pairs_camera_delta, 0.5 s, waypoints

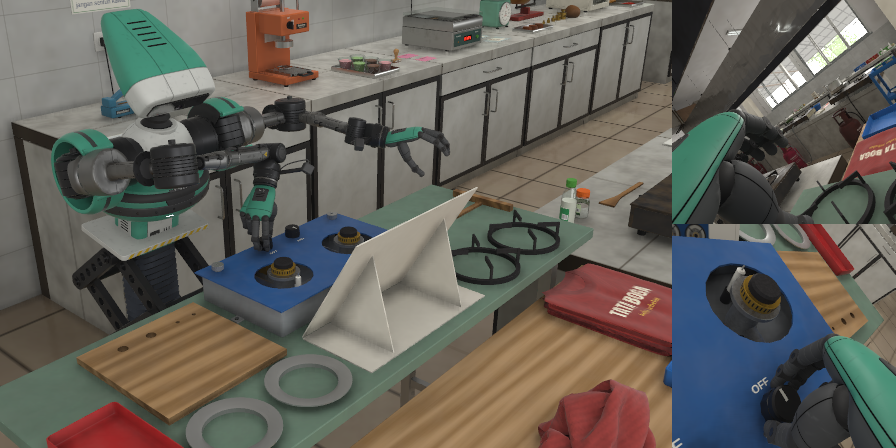R -171 46 1858, 0 92 39, -23 38 -89, 30, tips 13 22 124, 24 65 126, 5 68 125, -10 43 56, -22 41 51. L 254 -163 2001, 69 72 12, -68 59 43, 73, tips 15 -3 125, 21 -91 126, 4 -91 125, -12 -91 122, -27 -91 108. Base. Camera 872, 0 -92 -40

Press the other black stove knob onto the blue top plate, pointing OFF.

R: position x=-1 y=+0 z=+1 rotation rx=+0.3 ry=+0.0 rz=+0.1 grip=+20 thumb thumb_x=+1 thumb_y=-7 thumb_z=+0 index index_x=-1 index_y=+16 index_z=-1 middle middle_x=+1 middle_y=+13 middle_z=+0 ring ring_x=+0 ring_y=-3 ring_z=+4 little little_x=+0 little_y=-1 little_z=+3 | L: position x=+0 y=+0 z=+0 grip=-1 thumb thumb_x=+0 thumb_y=+0 thumb_z=+0 index index_x=+0 index_y=+0 index_z=+0 middle middle_x=+0 middle_y=+0 middle_z=+0 ring ring_x=+0 ring_y=+0 ring_z=+0 little little_x=+0 little_y=-2 little_z=-1
